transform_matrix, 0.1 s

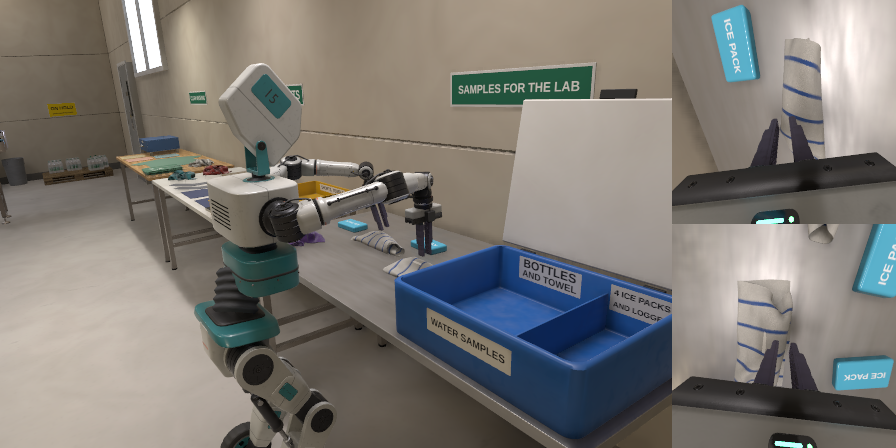R 600 -166 85, 2 -1 -100, 100 -2 2, 20. L 676 183 89, 29 -1 -96, -96 2 -29, 20. Base. Camera -485 -1424 687, 48 83 -28, 85 -52 -7
right matrix: 0.025 0.999 0.021 0.600 1.000 -0.025 -0.005 -0.166 -0.005 0.021 -1.000 0.085; gripper: 0.020
left matrix: -0.020 -0.958 0.286 0.676 -1.000 0.019 -0.006 0.183 0.000 -0.286 -0.958 0.089; gripper: 0.020
base: 0.000 0.000 0.000

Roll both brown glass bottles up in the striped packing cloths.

right matrix: 0.025 0.995 0.100 0.571 1.000 -0.024 -0.005 -0.167 -0.002 0.100 -0.995 0.083
left matrix: -0.021 -0.943 0.333 0.646 -1.000 0.019 -0.007 0.183 0.000 -0.333 -0.943 0.081
